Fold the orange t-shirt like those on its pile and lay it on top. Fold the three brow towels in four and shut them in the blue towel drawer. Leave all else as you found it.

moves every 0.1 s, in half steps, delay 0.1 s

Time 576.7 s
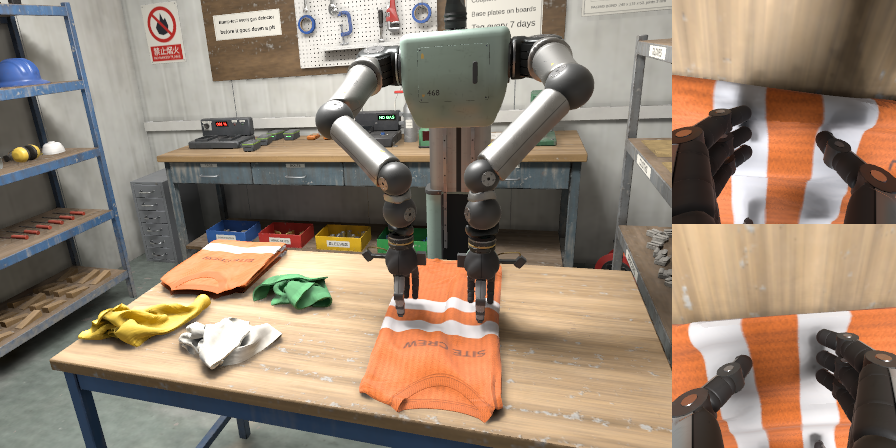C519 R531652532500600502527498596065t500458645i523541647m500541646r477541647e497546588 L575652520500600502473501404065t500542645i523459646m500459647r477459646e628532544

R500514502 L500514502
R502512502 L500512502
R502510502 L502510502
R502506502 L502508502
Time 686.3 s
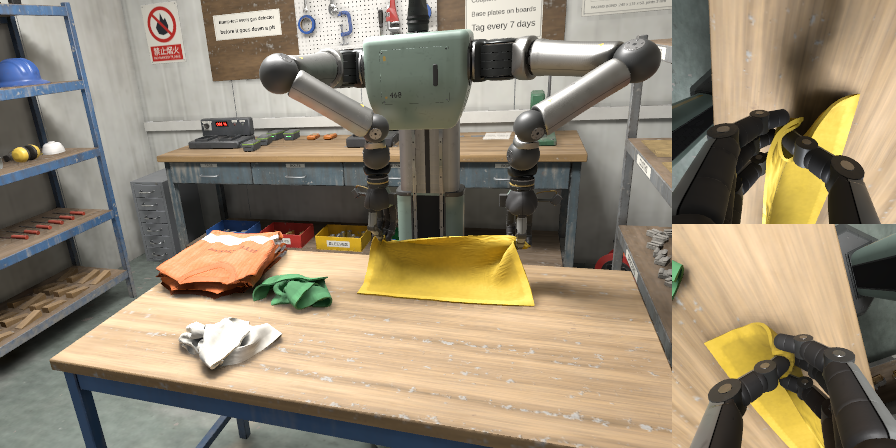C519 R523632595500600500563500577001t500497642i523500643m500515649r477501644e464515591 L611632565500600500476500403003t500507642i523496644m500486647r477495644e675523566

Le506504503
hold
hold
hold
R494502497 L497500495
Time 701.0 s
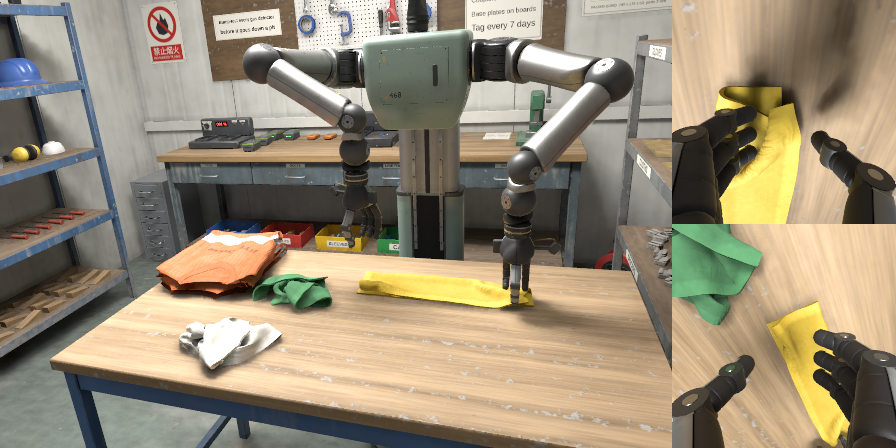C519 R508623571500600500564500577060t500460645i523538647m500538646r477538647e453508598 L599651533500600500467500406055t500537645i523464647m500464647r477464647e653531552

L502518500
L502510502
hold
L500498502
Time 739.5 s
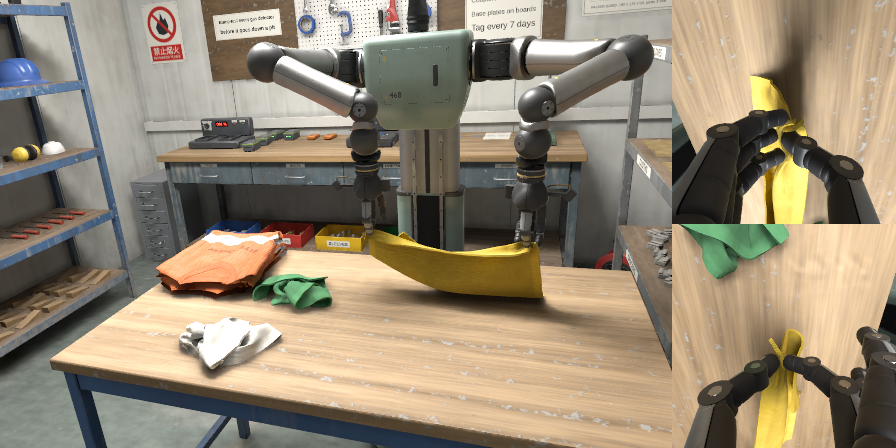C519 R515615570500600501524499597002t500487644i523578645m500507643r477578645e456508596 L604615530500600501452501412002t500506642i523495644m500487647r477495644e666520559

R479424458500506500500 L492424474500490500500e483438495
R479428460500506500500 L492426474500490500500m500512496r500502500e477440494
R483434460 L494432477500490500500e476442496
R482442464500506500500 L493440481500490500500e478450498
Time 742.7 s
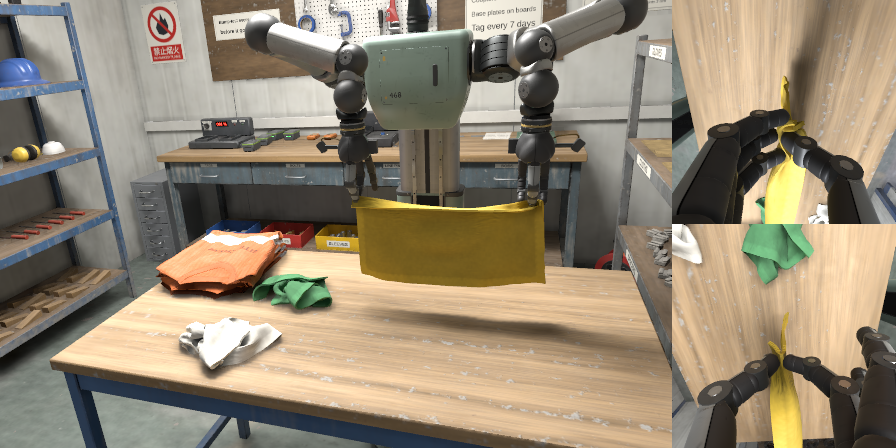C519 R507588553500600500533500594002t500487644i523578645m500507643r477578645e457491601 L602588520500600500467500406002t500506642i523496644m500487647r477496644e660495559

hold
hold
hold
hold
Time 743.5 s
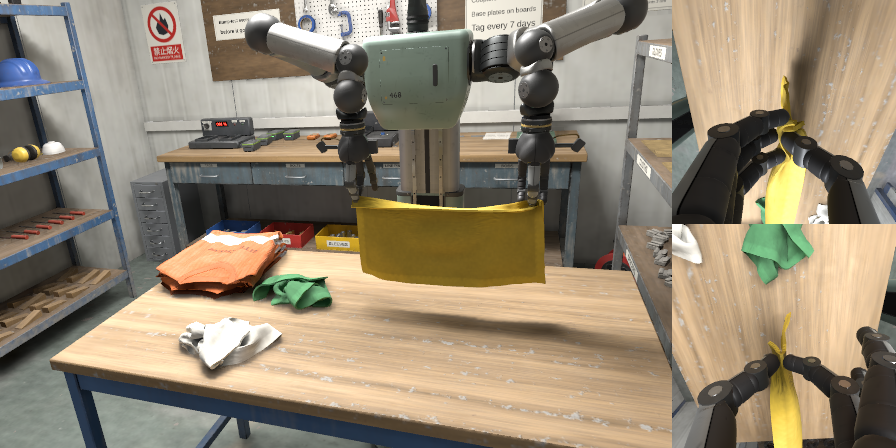C519 R507588553500600500533500594002t500487644i523578645m500507643r477578645e457491601 L602588520500600500467500406002t500506642i523496644m500487647r477496644e660495559

hold
hold
hold
hold
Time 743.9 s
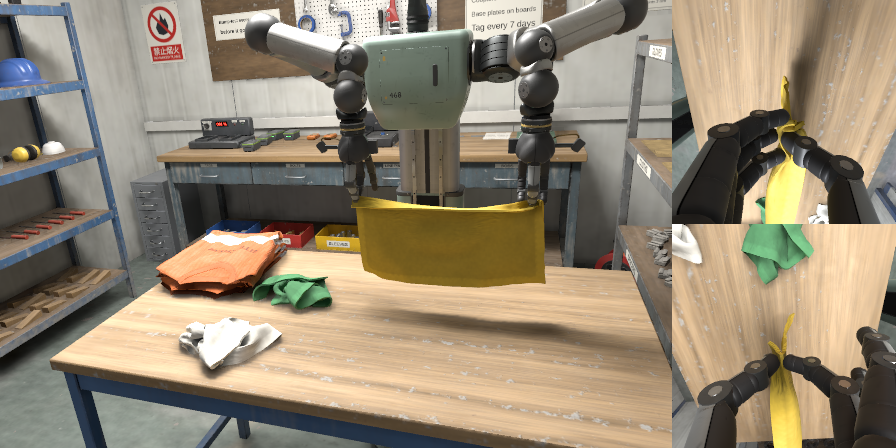C519 R507588553500600500533500594002t500487644i523578645m500507643r477578645e457491601 L602588520500600500467500406002t500506642i523496644m500487647r477496644e660495559

hold
hold
R499512504 L499512504
R499528506 L501526504
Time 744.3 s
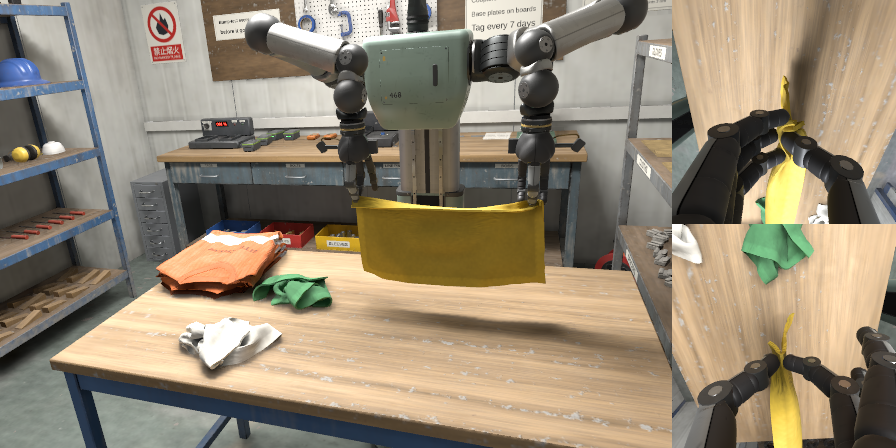C519 R507588553500600500533500594002t500487644i523578645m500507643r477578645e457491601 L602588520500600500467500406002t500506642i523496644m500487647r477496644e660495559

R499540508 L503538505
R499544506 L503542505
R499546508 L503546507
R498544510 L504544509
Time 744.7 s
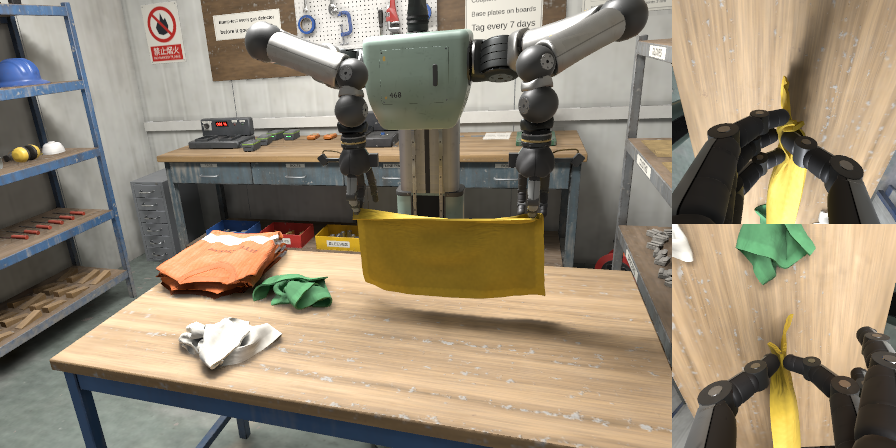C519 R507597553500600500533499594002t500487644i523578645m500507643r477578645e456495599 L603597520500600500467500406002t500506642i523496644m500487647r477496644e660499558

R499540514 L506538511
R503534517 L507534516
R506532523 L508532522
R507532530 L509532528e504510501
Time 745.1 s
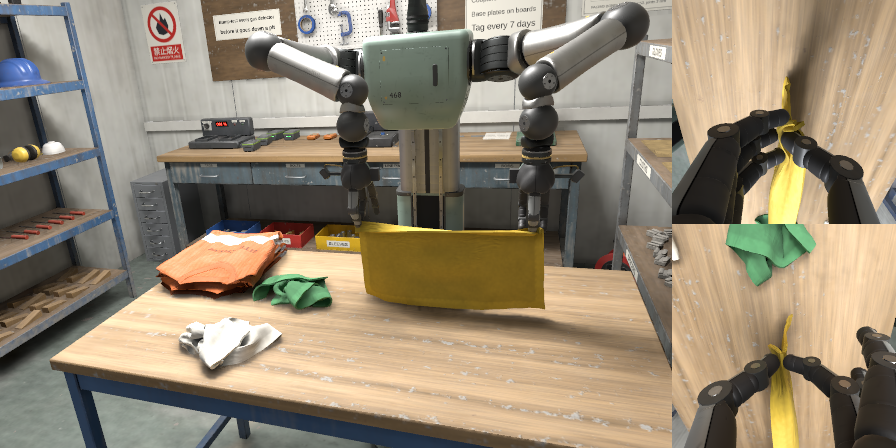C519 R508606556500600500533500595002t500487644i523578645m500507643r477578645e456501598 L604606522500600500467500406002t500506642i523496644m500487647r477496644e661503557

R508532534 L510530534
R512530537 L511530539
R513530539 L511530541e519526508
R511528539 L511528539e519534508
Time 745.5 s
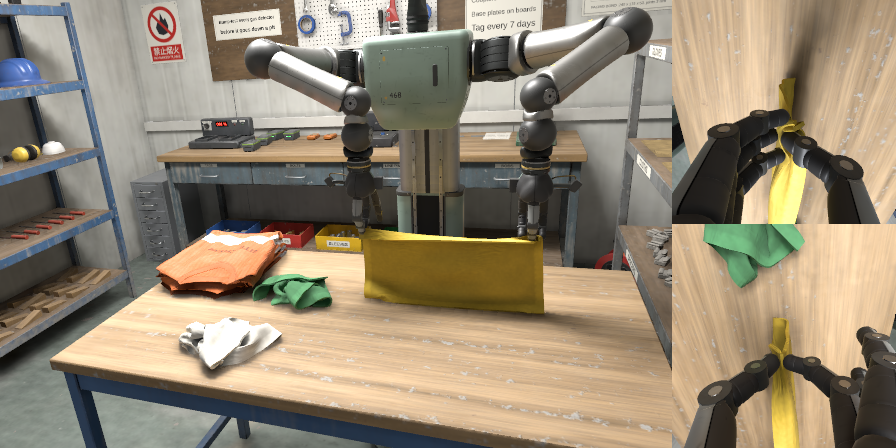C519 R510613563500600500533500595002t500487644i523578645m500507643r477578645e455505597 L606613530500600500467500406002t500506642i523496644m500487647r477496644e664506559

R511528541 L513528539
R511528539 L511526539
R512528537 L512526537e515524509
R511528539 L511526539e518532511
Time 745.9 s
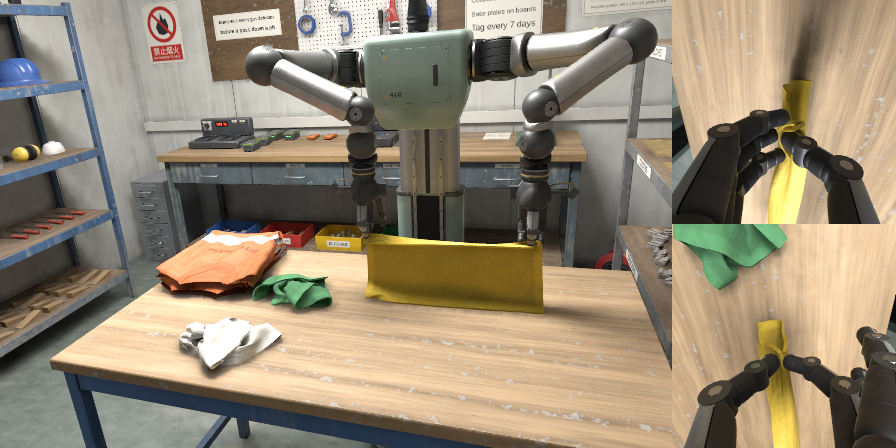C519 R513619571500600500533500594002t500487644i523578645m500507643r477578645e455510597 L609619538499600500467500406002t500506642i523496644m500487647r477496644e669512561

R513528541e505518495 L513528541
R515528543e507518493 L515528541
R513526543e505522495 L515526541
R513528543e505524495 L515528543
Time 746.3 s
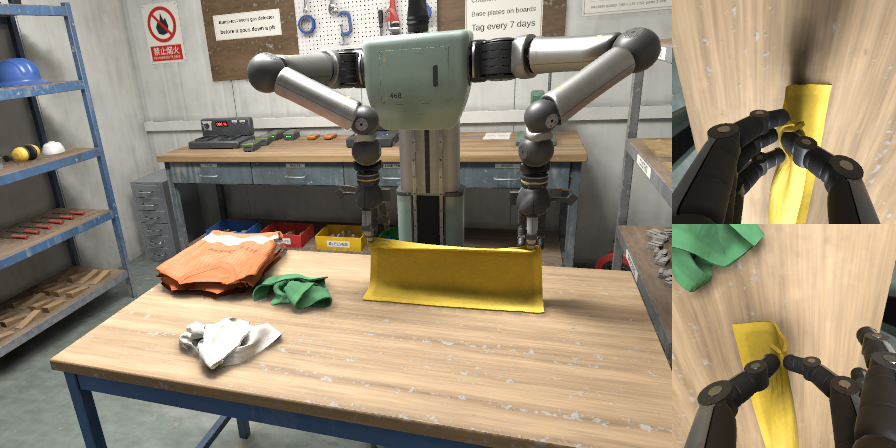C519 R516626579500600500533500594002t500487644i523578645m500507643r477578645e456514596 L612626546499600500467500406002t500506642i523496644m500487647r477496644e673517564

R513526543 L513526543
R511524541 L513524541
R510522536 L512520535
R510520532 L510518532e514526515
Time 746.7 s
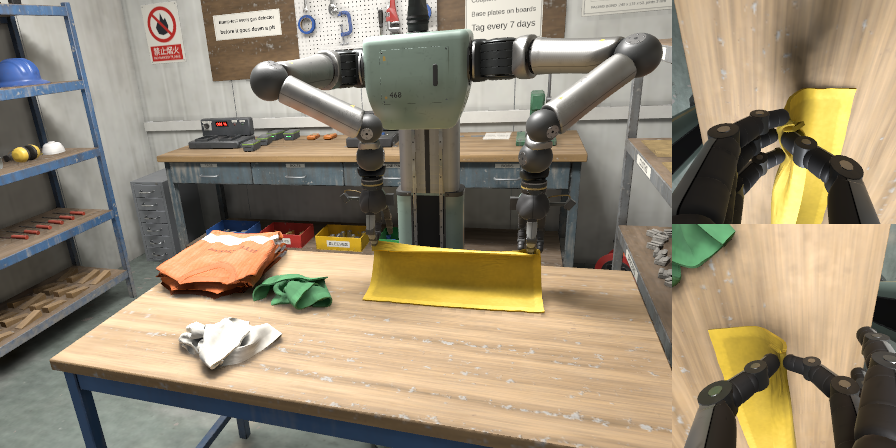C519 R519632588500600500533500594002t500487644i523578645m500507643r477578645e457519595 L615632554499600500467500406002t500506642i523496644m500487647r477496644e676520567

R508514526 L508514526e510526514
R504510521 L507510519
R502504511 L502504511
L501502506
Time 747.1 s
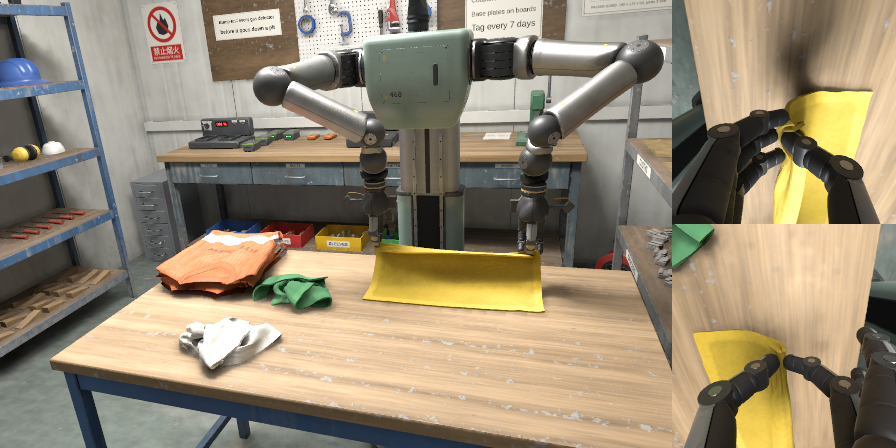C519 R521635593500600500533500595002t500487644i523578645m500507643r477578645e458523594 L617635559499600500467500406002t500506642i523496644m500487647r477496644e679524569

hold
hold
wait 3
R496502491505500497500 L497500493505500497500
R491504480511500496500 L493504484509500494500
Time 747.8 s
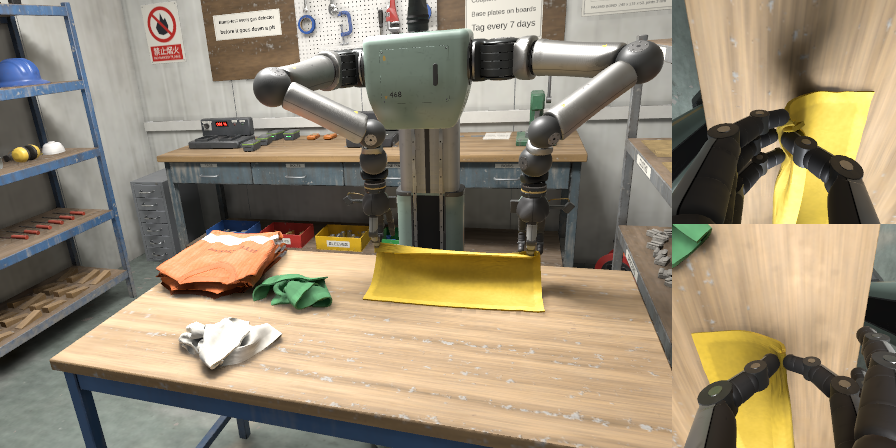C519 R521635593500600500533500595002t500487644i523578645m500507643r477578645e458523594 L617635559499600500467500406002t500506642i523496644m500487647r477496644e679524570

R487506469513502494500 L488504475513500494500
R487508461513502494500 L489506474513500496500
R487508459513500496500 L489508472513500496500
R487508459511500496500m500484493 L489508472513498494500
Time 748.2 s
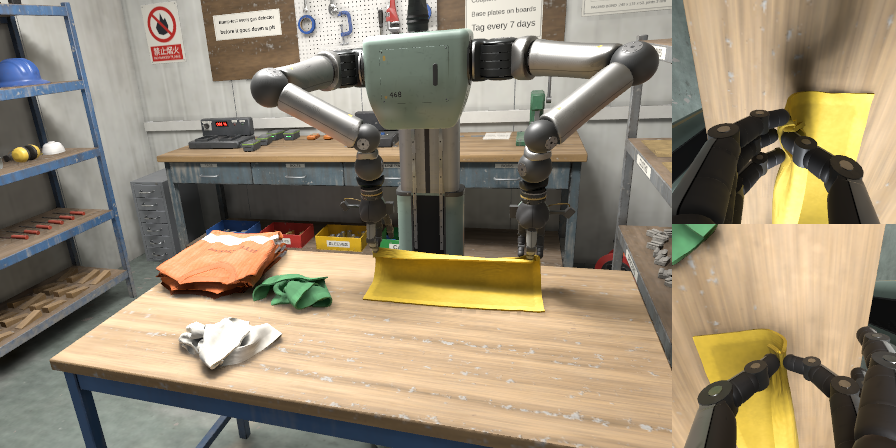C519 R519636586504599510533490594002t500487644i523578645m500507643r477578645e457524595 L615636554503600509467509406002t500506642i523496644m500487648r477496644e672524564

R487510461511500496500 L489510470513500494500
R486512463513500494500 L489512472513500496500
R486516465513500494500 L487514471511500496500
R488520467513500496500 L489518472513500494500
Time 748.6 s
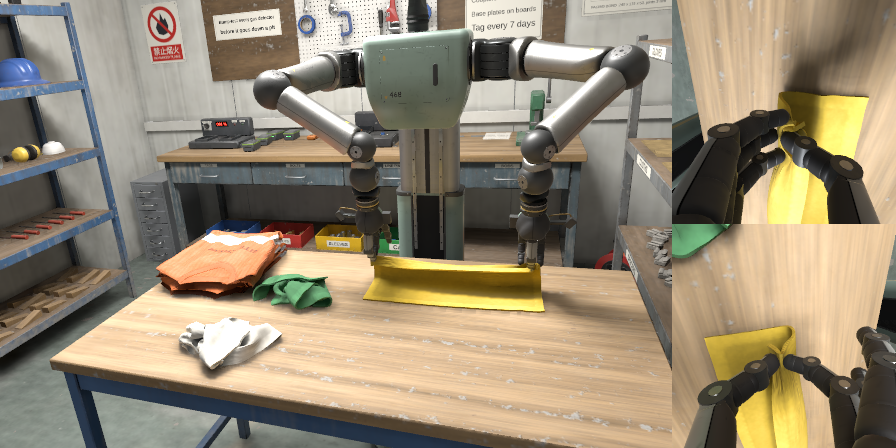C519 R516639577507598519532480592002t500487644i523578645m500507643r477578645e459525594 L613639548506598519467520408002t500506642i523496644m500487648r477496644e663526557

R490526468513500496500t500514494 L491524474513500494500
R490528468513500494500 L489528472513500494500e436518472
R489530470513500494500 L489528474513500496500e432520471
R489528474513500496500m500483492 L490528476513500496500
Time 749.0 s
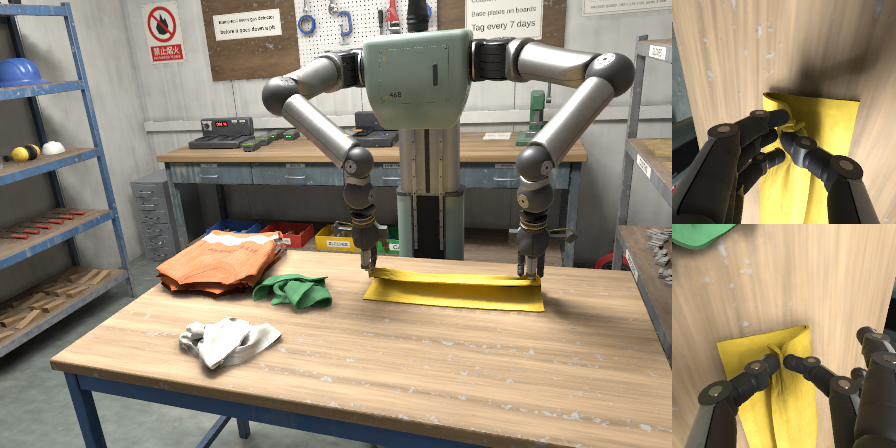C519 R514644570511595529531469590002t500487644i523578645m500507644r477578645e465530591 L611644541510595529468531410002t500506642i523496644m500486648r477496644e652529551

R491524480513500496500 L493522481513500494500
R494516487511500496500t500514494 L494516487511500494500
R497508493507500497500 L495508495507500497500
L498500502
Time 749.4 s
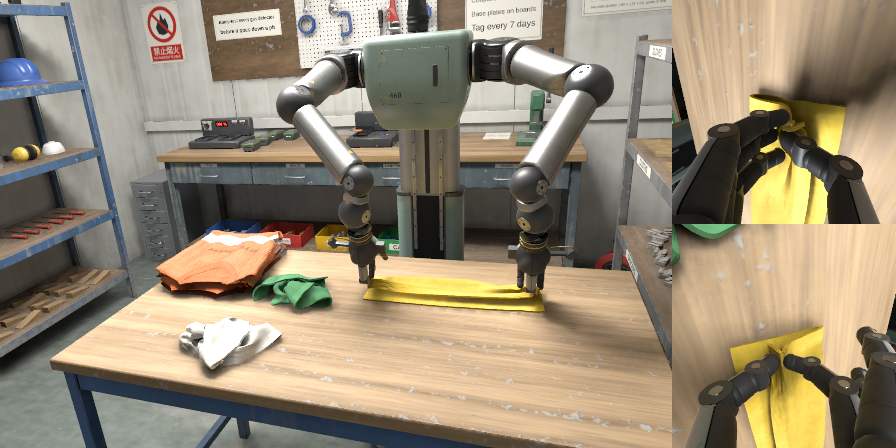C519 R512650565514591539530459586002t500487644i523578645m500507644r477578645e474535588 L610650536514591539470541414002t500506642i523496644m500486648r477496644e639534547

hold
hold
hold
hold
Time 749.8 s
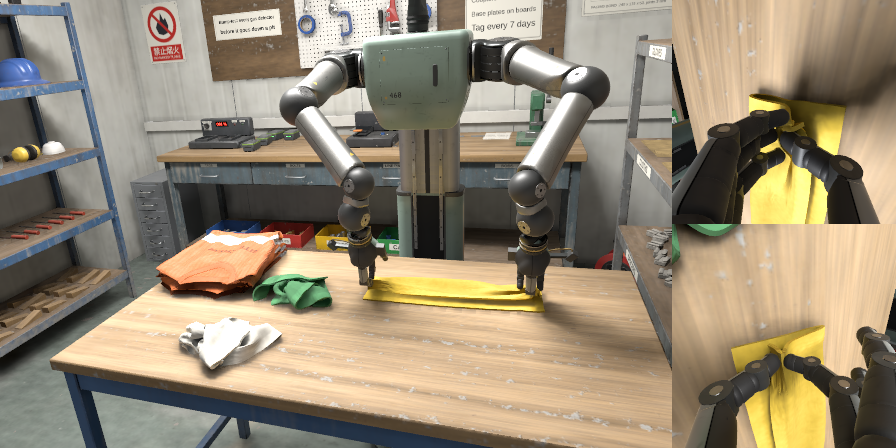C519 R513650564514591540530458586002t500487644i523578645m500507644r477578645e475536587 L610650536514591540470542414002t500506642i523496644m500486648r477496644e638534547

L498498502
L498498502
hold
hold
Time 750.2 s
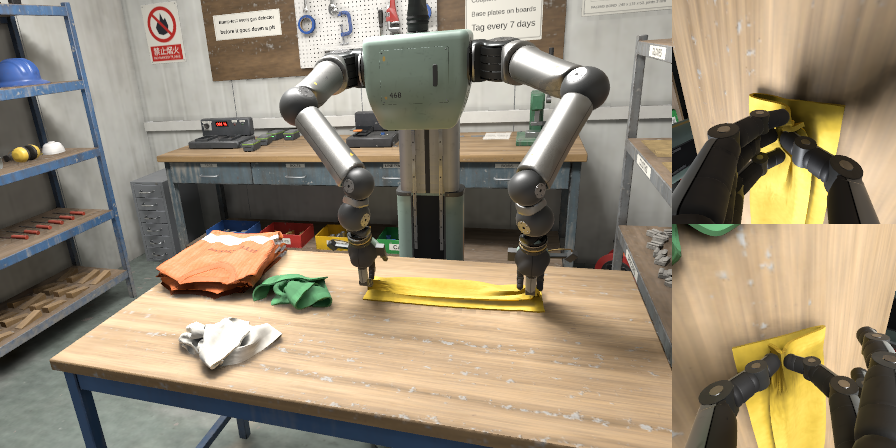C519 R513650564514591540530458586002t500487644i523578645m500507644r477578645e475536587 L610650536514591540470542414002t500506642i523496644m500486648r477496644e638534547

R495498495 L500498500
R492500486 L499500496
R493502484 L497502493
R494502487 L497502495t500491496
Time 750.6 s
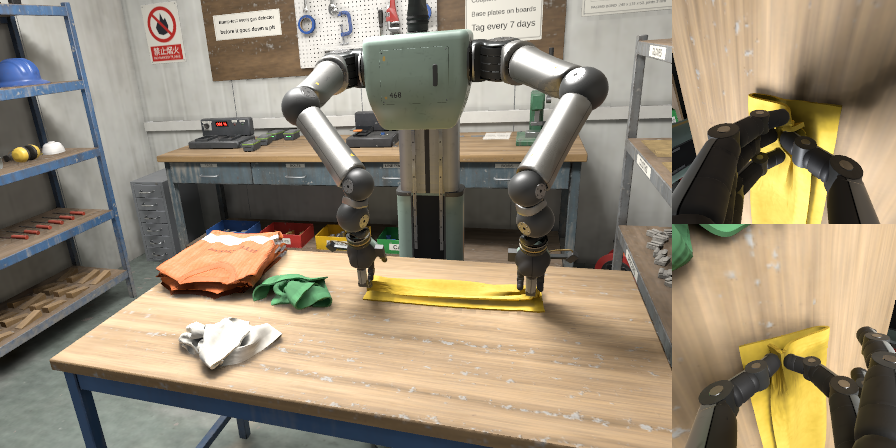C519 R512650562514591540530458586002t500487644i523578645m500507644r477578645e476536587 L609650535514591540470542414002t500506642i523496644m500486648r477496644e637535547

R496500491t500513494m500484492 L498500498t500494498i500500501m500510496r500501500
R496500497500500500500m500485493r500501499 Lt500502501i500496502m500506498r500496502
Rt500509496i500506497m500490496r500507496 L498496502t500510502i500490502m500500498r500490502
Rt500502499i500514492m500499500r500514492 Lt500512503i500490502m500499499r500490502
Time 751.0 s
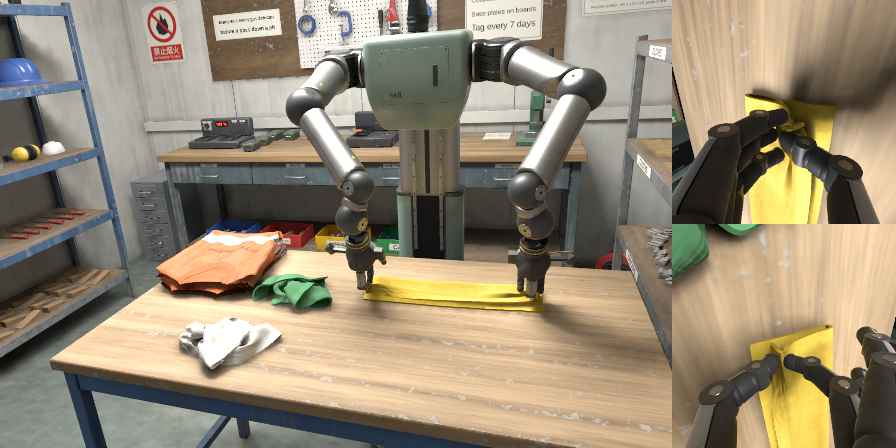C519 R511651560514591540530458586002t500487644i523578645m500507644r477578645e479537586 L609651534514591540470542414002t500506643i523494645m500486648r477494645e636535547

Rt500497501i500522485m500507503r500517490 L498498502t500512503i500492501m500498499
Rt500497501m500508503r500516489 L500498502t500506501i500497500m500498500
Rt500496501i500513490m500508503r500512491 Lt500502500i500499500r500499500
Rt500498501i500505496m500504501r500508493 Lt500501500i500499500m500499500r500498500
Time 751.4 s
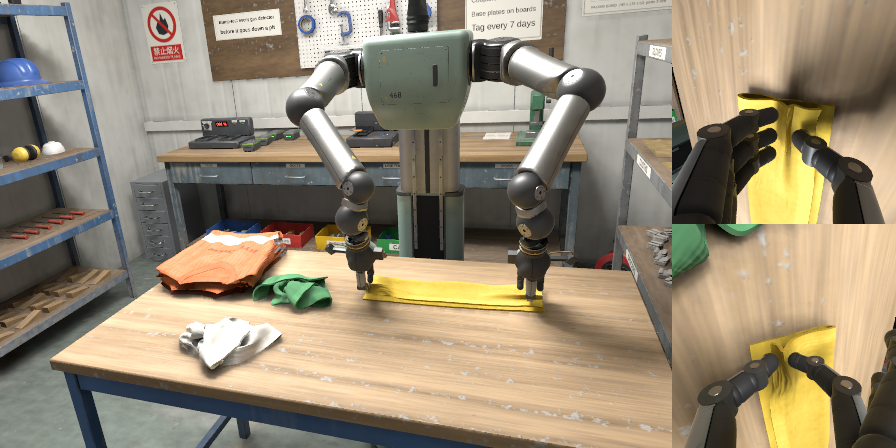C519 R511651560514591540530458586010t500485645i523598632m500513646r477596634e479537586 L609651534514591539470542414014t500517645i523485647m500485647r477485647e635535546

R500498502t500496500m500504500 Lt500502500i500497500m500497500r500497500
R498498502i500501499 L498498502r500497500
Lt500502500
hold
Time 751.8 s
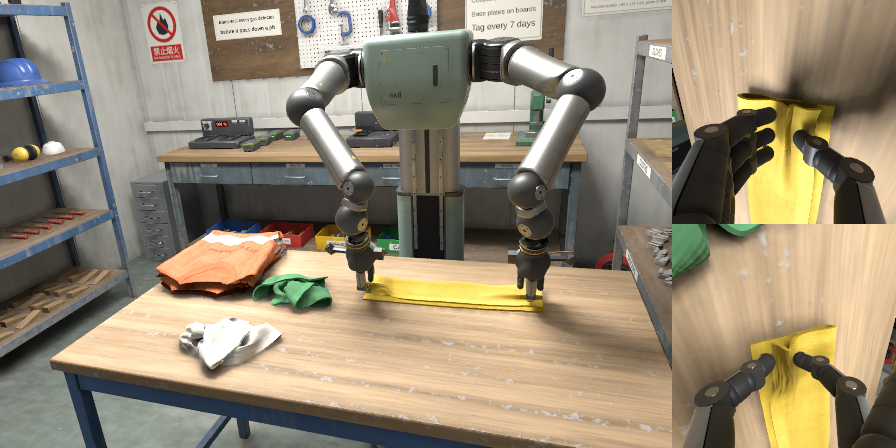C519 R511651560514591540530458586018t500482645i523602630m500517647r477602629e479537586 L609651534514591539470542414018t500519645i523483647m500483647r477483647e635535546

Li500499500
Rt500499500m500501500 Lt500501500i500498500m500499500r500499500
R500498502t500496500m500504500 L500498502t500504500i500496500m500496500r500496500
hold
Lt500503500
Rm500501500
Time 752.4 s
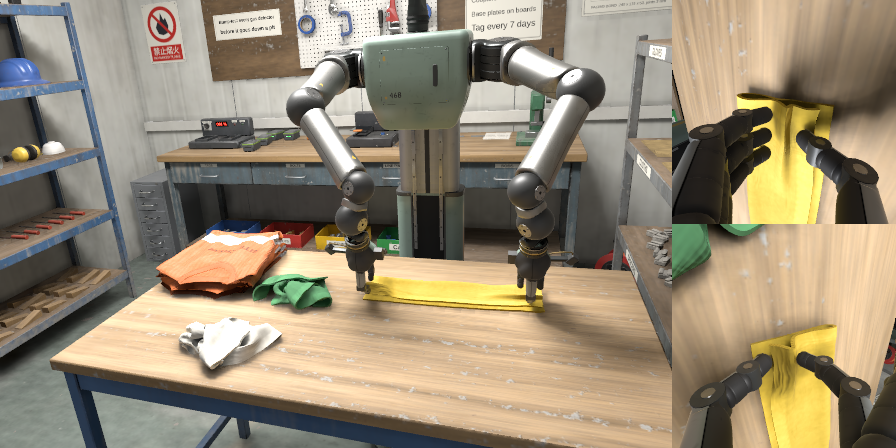C519 R511651559514591540530458586026t500478645i523602629m500521647r477602629e479537586 L609651533514591540470542414026t500523645i523479647m500479647r477479647e635535546

hold
Rt500499500m500501500 Lt500501500i500499500m500499500r500499500
R498498502t500497500m500503500 Lt500503500i500497500m500497500r500497500
L498498502
Rt500497500 Lt500503500
L500496502
hold
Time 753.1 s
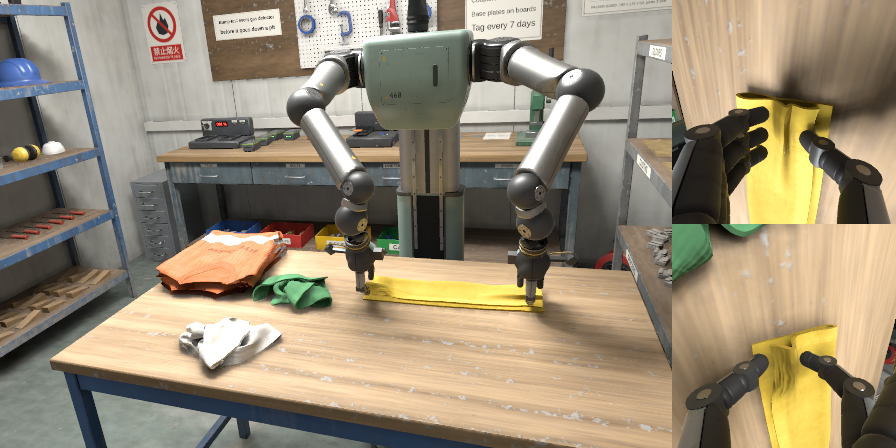C519 R511651559514591540530458586032t500475645i523602629m500524647r477602629e479537586 L609651533514591539470542414032t500525645i523476647m500476647r477476647e635535546

Rm500501500 Lt500501500i500499500m500499500r500499500
Rt500497500m500504500 L500498502t500503500i500496500m500496500r500496500
R498498502 Lt500503500
Rt500497500 L498498502
hold
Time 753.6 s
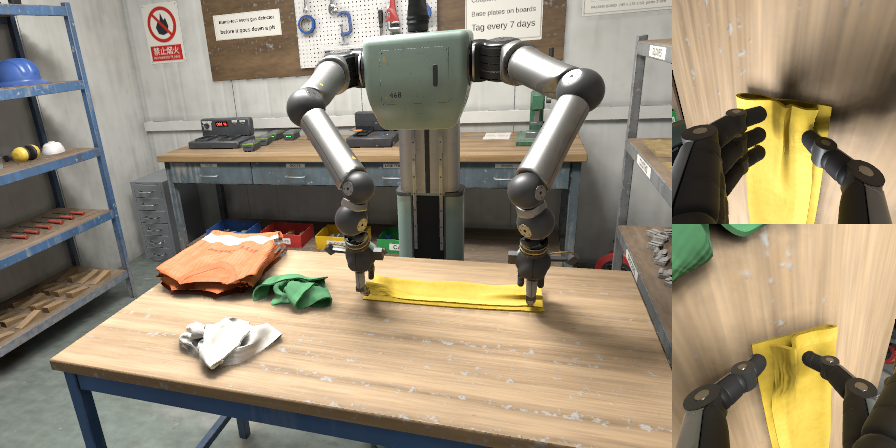C519 R511651559514591540530458586037t500472645i523602629m500527647r477602629e480537586 L609651533514591539470542414037t500528645i523473647m500473647r477473647e635535546

hold
R499496504t500499500 L499496504t500501500i500499500m500499500
R500482502493500503500t500498500m500502500 L500482502494500501500t500502500i500498500m500498500r500498500
R498466502487500504500t500499500m500501500 L498464500487500504500t500501500i500499500m500499500r500499500
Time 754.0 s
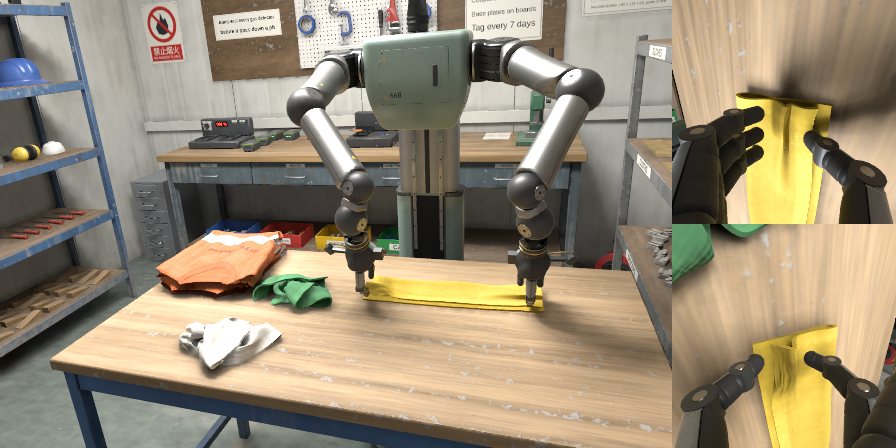C519 R511650559514591539530458586040t500470645i523602629m500528647r477602629e480537586 L609650533514591539470542414040t500529645i523472647m500472647r477472647e635535546

R498458502483500505500t500496500m500503500 L498456500482500507500t500504500i500497500m500497500r500497500
R498458502483500505500t500499500m500501500 L498456502482500507500t500501500i500499500m500499500r500499500
R500458500483500505500t500496500m500504500 L498458500485500505500t500504500i500496500m500496500r500496500
R498458498483500505500t500499500m500501500 L498460498485500505500t500501500i500499500m500499500r500499500
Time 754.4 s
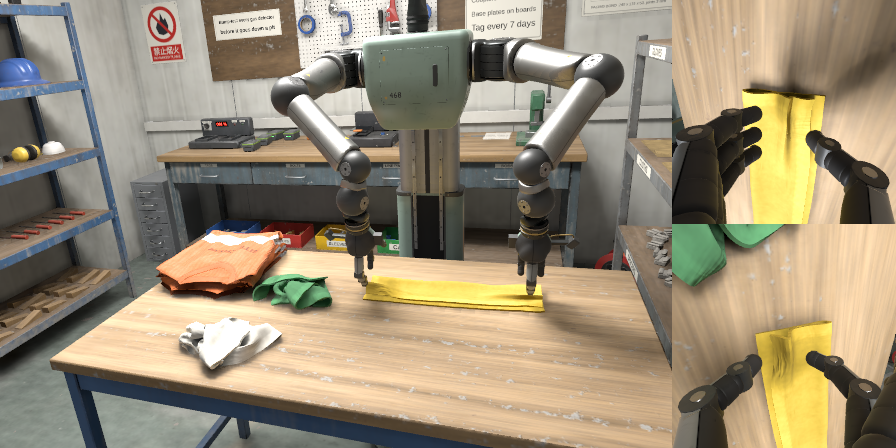C519 R510642558510596528532470590044t500468645i523602629m500530647r477602629e470529588 L608642532510596528468529410044t500532645i523470647m500470647r477470647e646528549

R498460500485500505500t500496500m500504500 L498460500485500505500t500504500i500496500m500496500r500496500
R498462502487500506500t500496500m500504500 L498462500485500505500t500504500i500496500m500496500r500496500
R498476502491500504500 L498474502t500504500
L499490504496500501500
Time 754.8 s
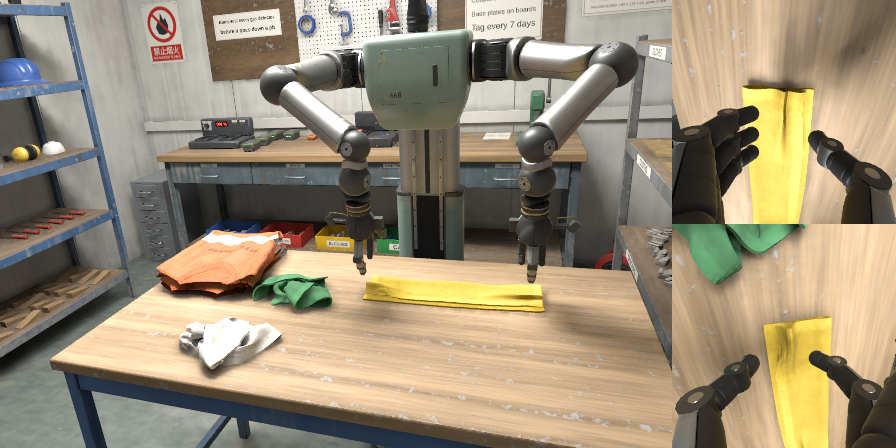C519 R510634557506598517533482593051t500465645i523602629m500534647r477602629e464522591 L608634531506598517467518407051t500535645i523466647m500466647r477466647e655523552

R500498502
hold
Rt500499500 L498498502
Rt500493502i500496504m500506501r500496504
